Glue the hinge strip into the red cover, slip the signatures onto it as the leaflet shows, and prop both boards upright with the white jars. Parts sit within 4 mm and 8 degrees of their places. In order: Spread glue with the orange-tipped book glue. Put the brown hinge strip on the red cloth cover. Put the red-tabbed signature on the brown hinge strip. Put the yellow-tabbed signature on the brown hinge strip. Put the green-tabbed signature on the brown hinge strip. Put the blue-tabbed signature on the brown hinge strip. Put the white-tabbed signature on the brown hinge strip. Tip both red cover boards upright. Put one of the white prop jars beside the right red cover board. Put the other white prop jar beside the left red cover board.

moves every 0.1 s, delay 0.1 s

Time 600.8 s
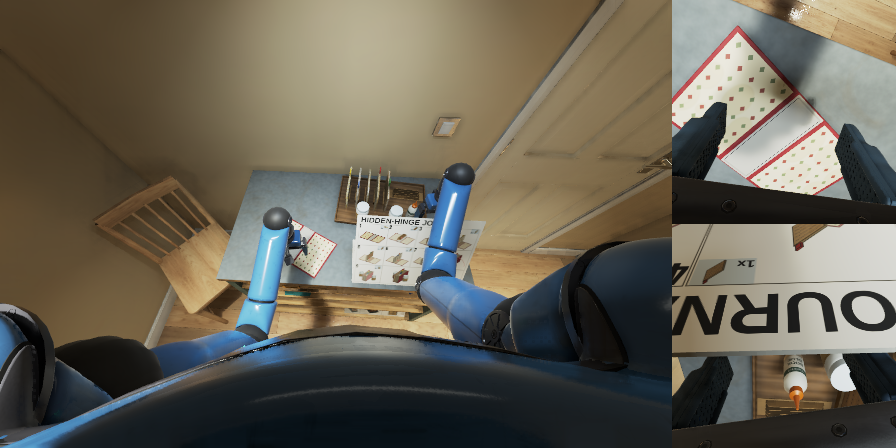C559 R587676363500600500401500489094e565643290 L460691334500600500401500489094e449650257 E494559

hold
R500494509503501499500 L500491499502501500500
R501486522508502498500 L501477498505502500500
R498480524511505499500 L502471495508505500500
R495478518510509500500 L503473492509508500500
R492476509510511501500 L503475489509509500500
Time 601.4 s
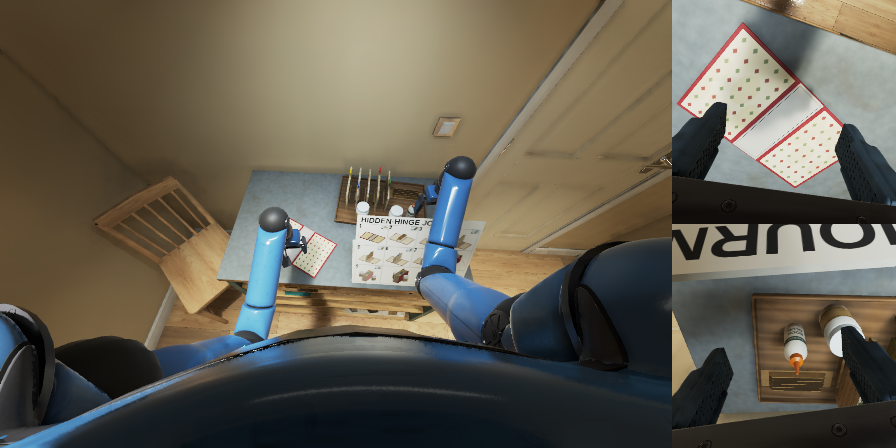C559 R586668372502599513400503497094e565641293 L460680332500599511400501496094e449650252 E494559

R490475503511512501500 L504476488509509500500
R492481501508509501500 L503483491506507500500
hold
R500499500
R500501501
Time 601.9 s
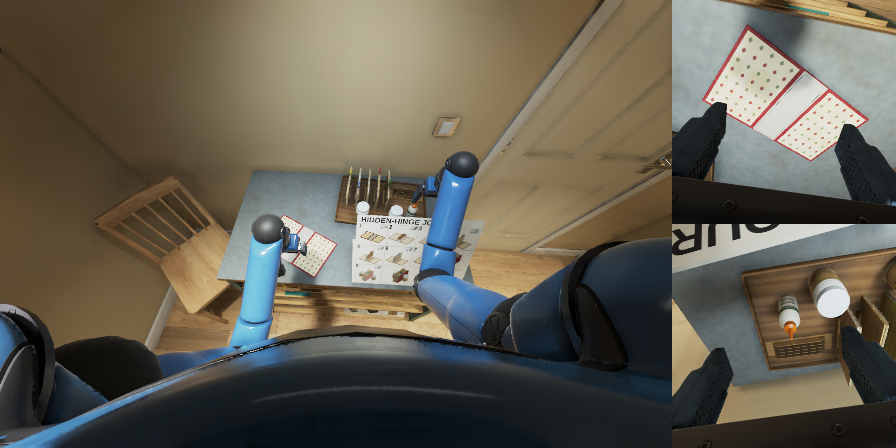C559 R583660373503597524401501510094e564642291 L462673329502598520400500506094e448651247 E494559

hold
L500499500
hold
R500498498
R500499499
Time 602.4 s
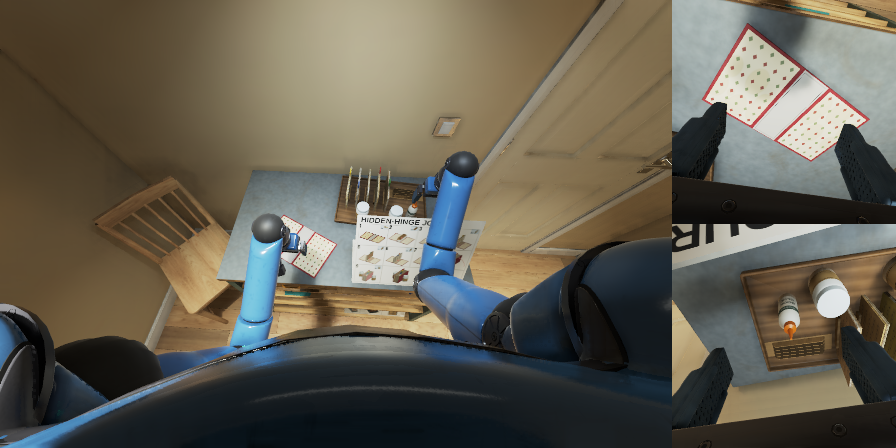C559 R583661373503597524401501510094e564642291 L462673329502598520400500506094e448651247 E494559

hold
hold
hold
hold
B499497500
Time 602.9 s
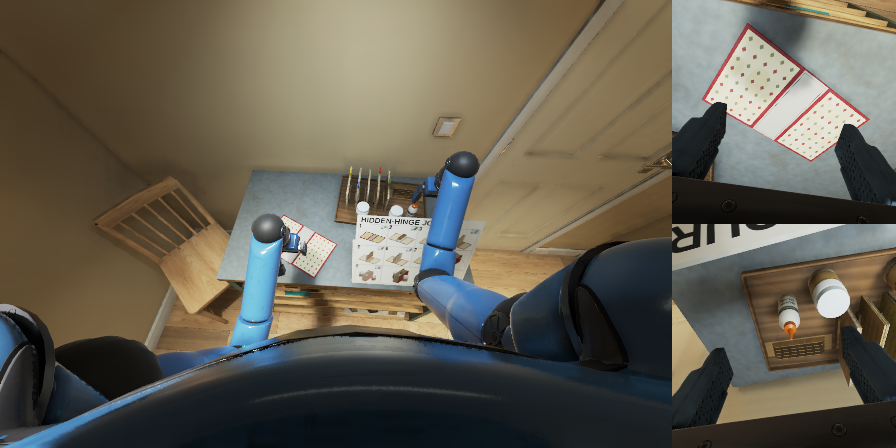C559 R583661373503597524400501510094e564642291 L462673329502598520400500506094e448651247 E494559

B499493501
B498489502
B497485503
B495480504
B495475504
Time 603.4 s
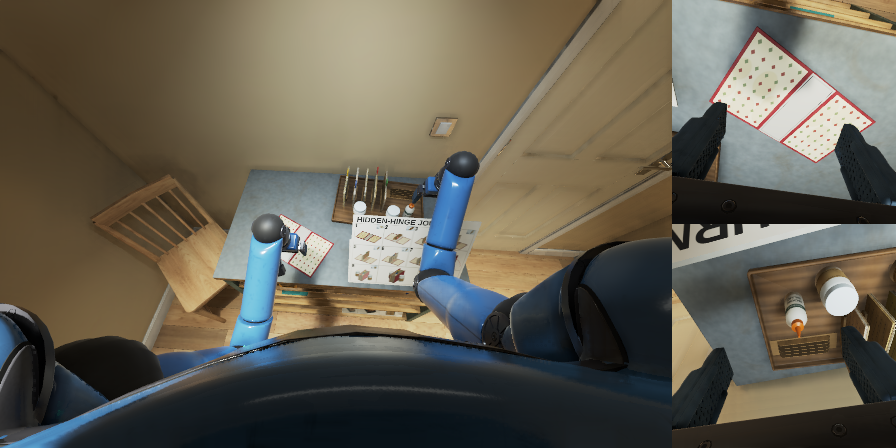C559 R583660373503597524401501510094e563642291 L462673329502598520400501506094e448651247 E494559

B494472504
B493468505
B492465506
B492462507
B492459507
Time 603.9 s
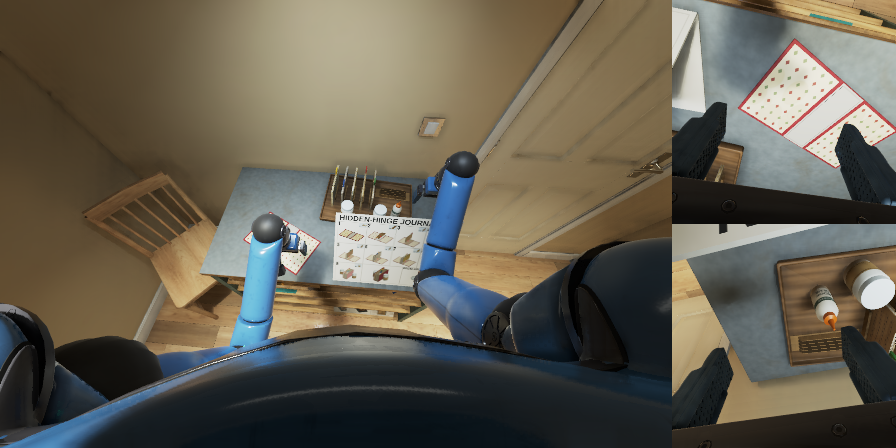C559 R583660373503597524401501510094e562642291 L462673329502598520400500506094e446651247 E494559

B491455508
L501500500 B490453508
B490452508
B490450508
B489449509
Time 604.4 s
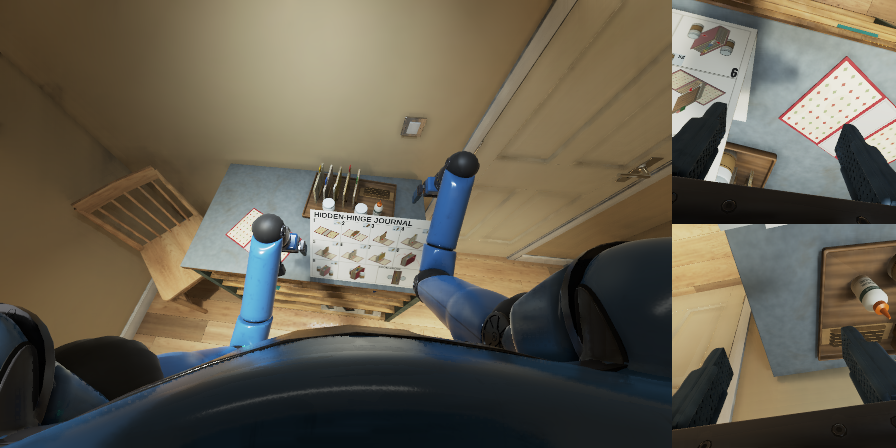C559 R583660373503597524400501510094e564642291 L462673329502598520400500506094e448651247 E494559

B489448509
B489447509
B489447509
B489448509
B489449509
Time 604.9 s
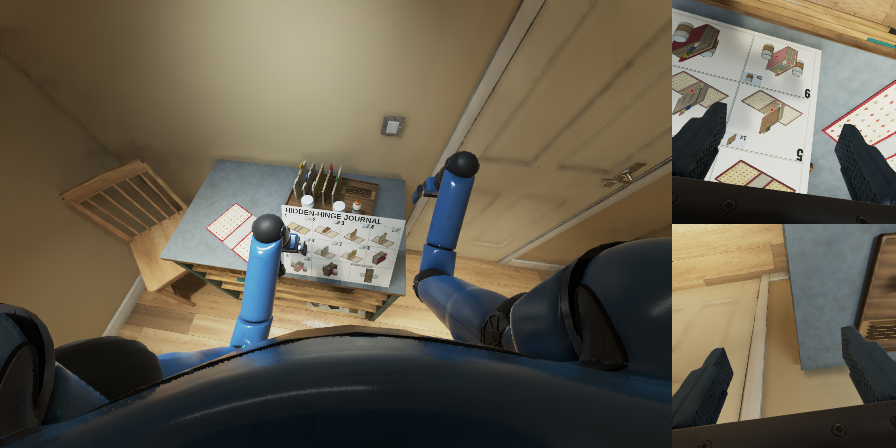C559 R583660373503597524400501510094e561642291 L462673329501598520400500506094e445651247 E494559

B490449509
B490451508
B490452508
B490455508
B491457507
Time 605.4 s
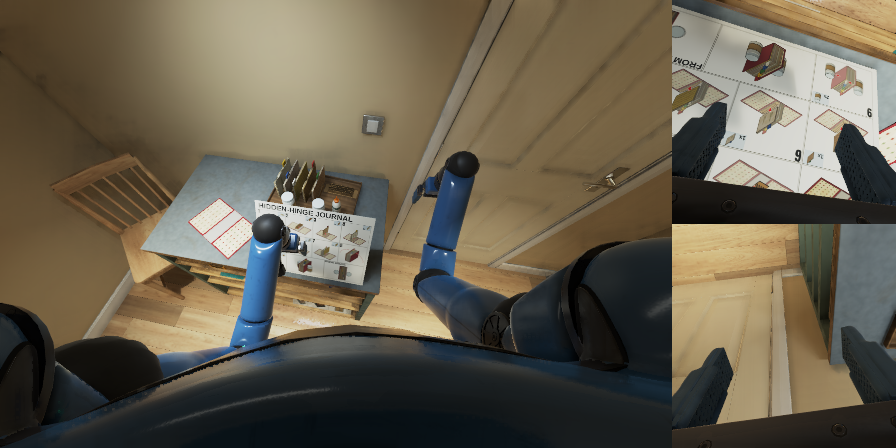C559 R583661373503597524400501510094e564642291 L462673329501598520400500506094e448651247 E494559

B491460507
B492463507
B493466506
B494470505
B495474504
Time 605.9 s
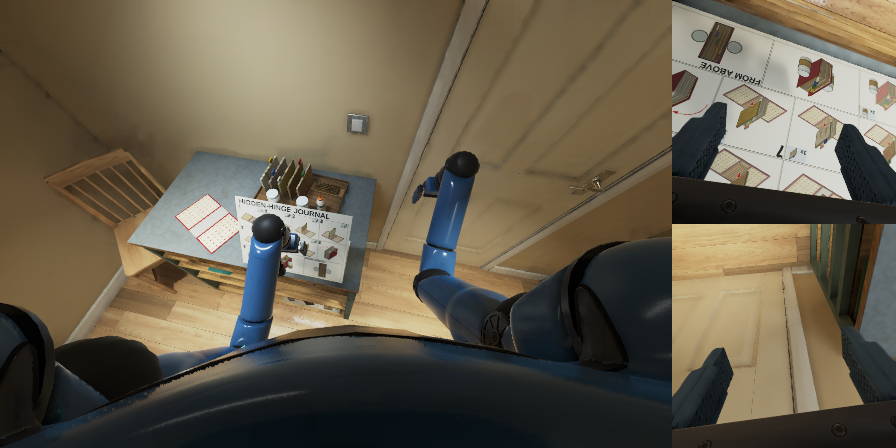C559 R583660373503597524400500510094e562642291 L461673329501598520400500506094e446651247 E494559

B495478503
B496482503
B497486503
B498491502
B499495501
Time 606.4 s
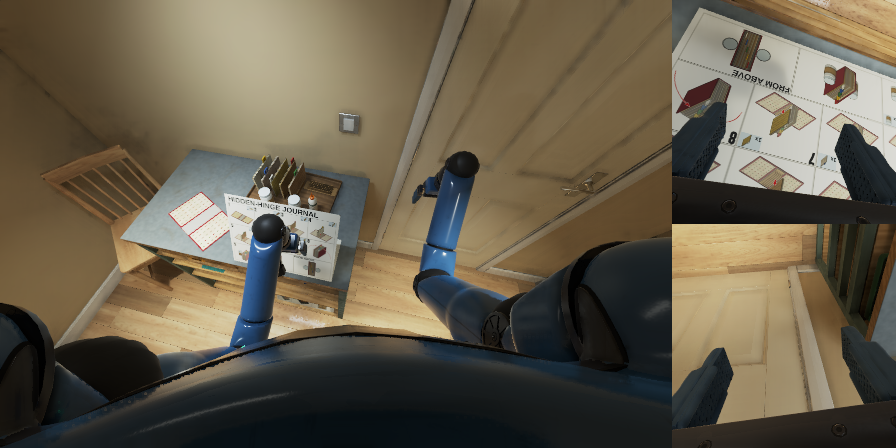C559 R583661373503597524400500510094e563642291 L461673329501598520400500506094e447651247 E494559

B500498503
B499497510
B498493522
B498489534
B497486544
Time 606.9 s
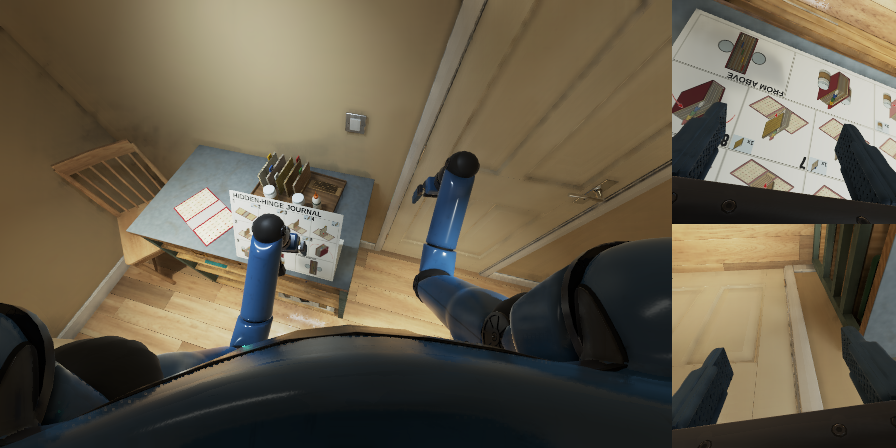C559 R583660373503597524400501510094e565642291 L462673329502598520400501506094e449651247 E494559

B496483553
B496480562
B497478568
B496477572
B496476575
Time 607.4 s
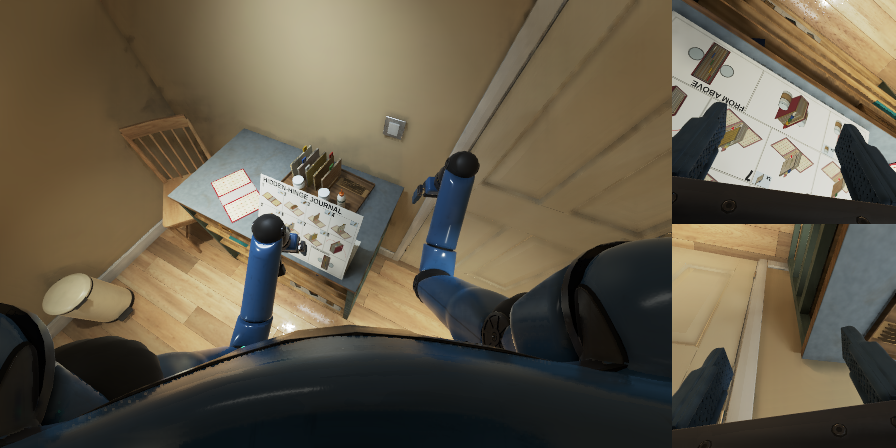C559 R583660373503597524400501510094e564642290 L462673329502598520400500506094e447651249 E494559

B496476576
B496477575
B496477572
B496479567
B497481561
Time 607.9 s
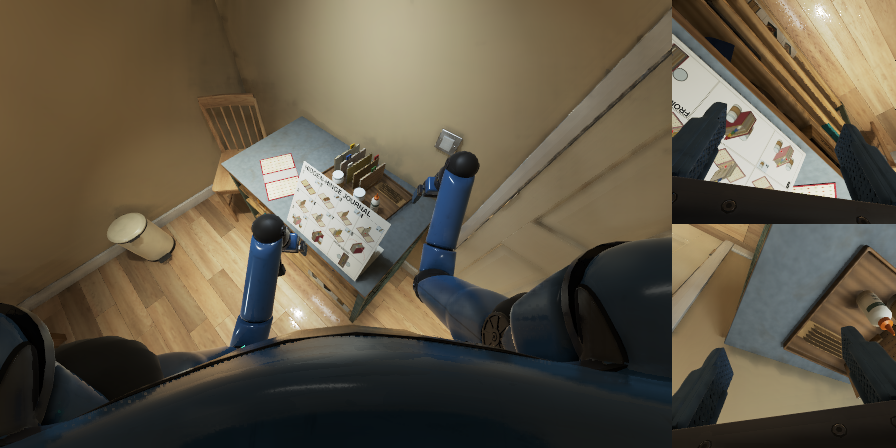C559 R583660373503597524401501510094e564642290 L462673329502598520400500506094e447651249 E494559

B497484553
B497486543
B498490533
B499493521
B499497510
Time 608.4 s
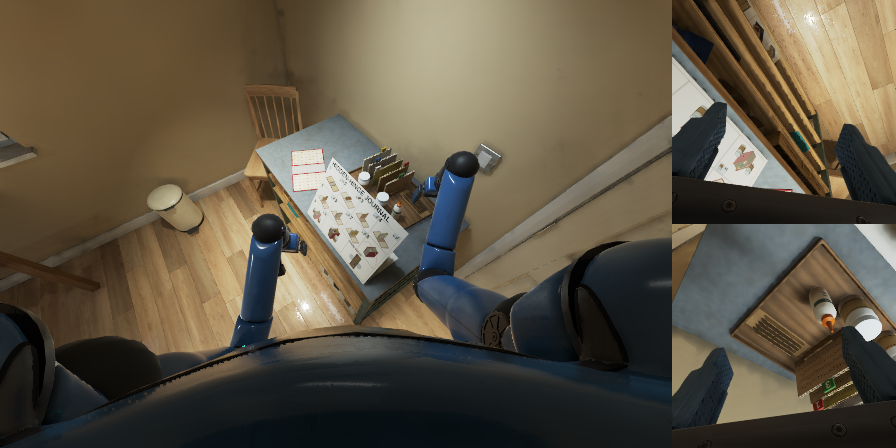C559 R583660373503597524401501510094e564642291 L462673329501598520400500506094e448651247 E494559

hold
hold
hold
hold
hold
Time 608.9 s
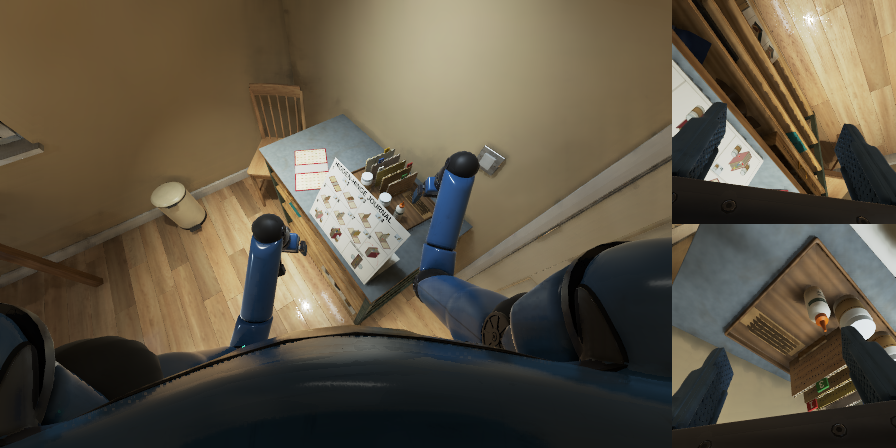C559 R583660373503597524400501510094e564642291 L462673329502598520400500506094e448651247 E494559

R499499502506497501495
R497500503512494501487
R496510503515492502500
R496520503516491502480
R496525503517491502500
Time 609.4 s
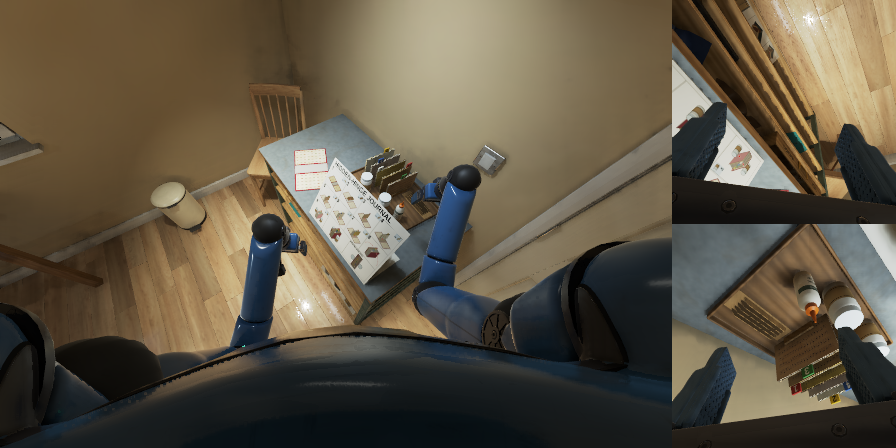C559 R582664374497591541400497500082e563645284 L462673329502598520400500506094e448651247 E494559

R496527504517492502492
R496529504517492502500
R495530504517491502500
R495530504516491502500
R495530504517491502500
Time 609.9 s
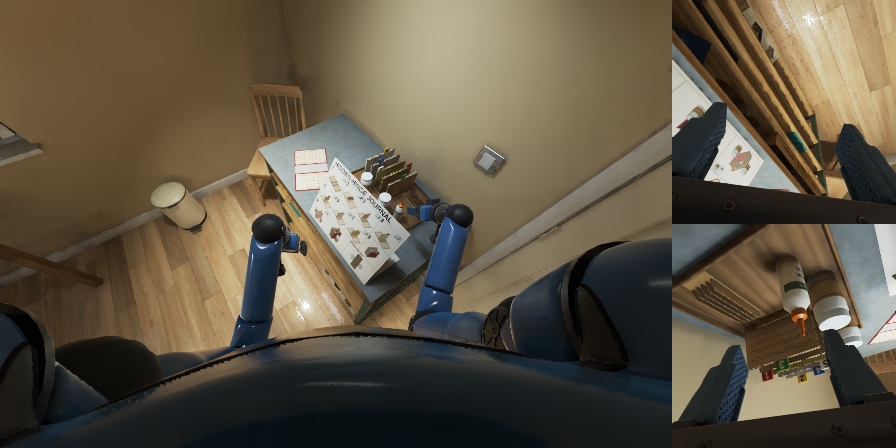C559 R579681377483572567402496480067e559650264 L462673329502598520400500506094e448651247 E494559

R495529503517491502500
R495529504516492502497
R494532508513494501500
R494533512510496501500
R496521509
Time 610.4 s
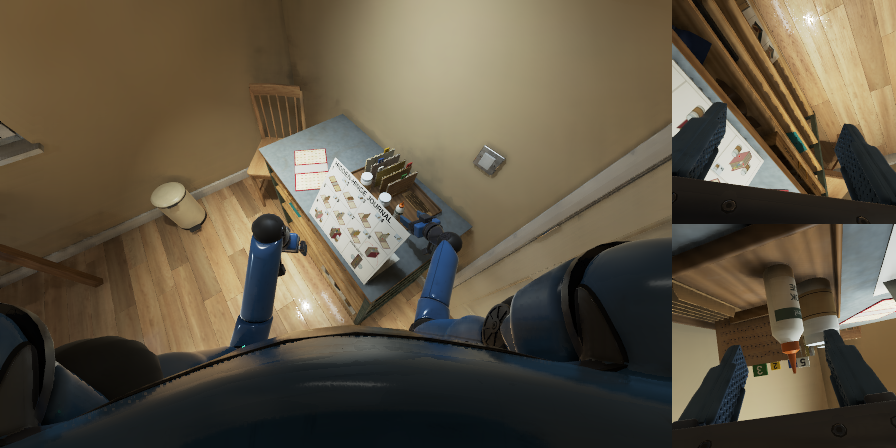C559 R576698381471551581406500467064e559651263 L462673329502598520400500506094e448651247 E494559

hold
R499500500
hold
hold
hold
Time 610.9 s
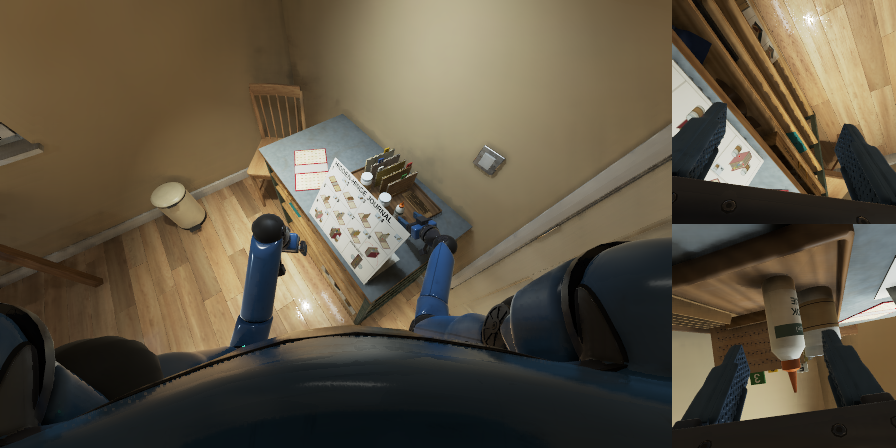C559 R575700381471550581406500466064e559650264 L462673329502598520400500506094e448651247 E494559

hold
hold
hold
hold
R499500500501499500500
hold
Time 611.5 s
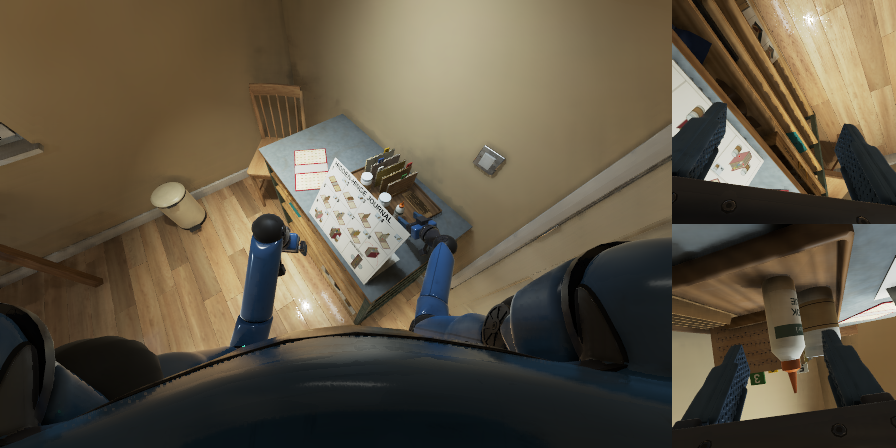C559 R575700381471551581406500466064e559650263 L462673329502598520400500506094e448651247 E494559

R500500501500500500500
hold
R500500500
R498504504
R495510514
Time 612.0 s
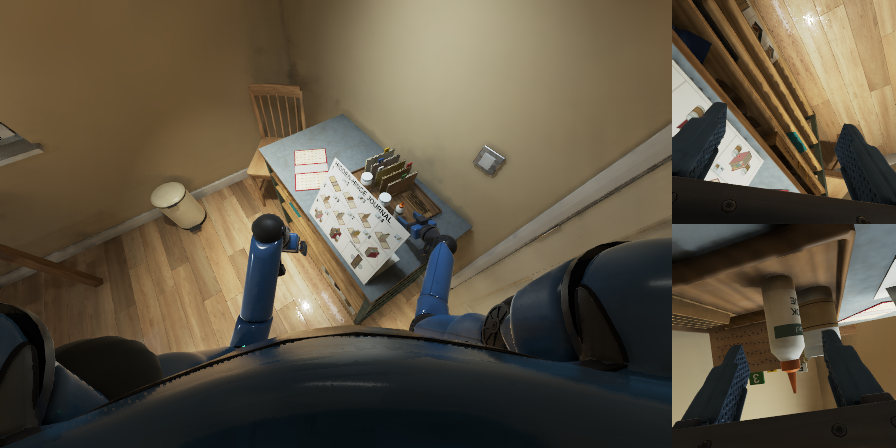C559 R575700382470550581406500466064e559650264 L462673329502598520400500506094e448651247 E494559

R493514521500500500497
R492515523
R493515522500500499492
R493514520
R494511517500500500492
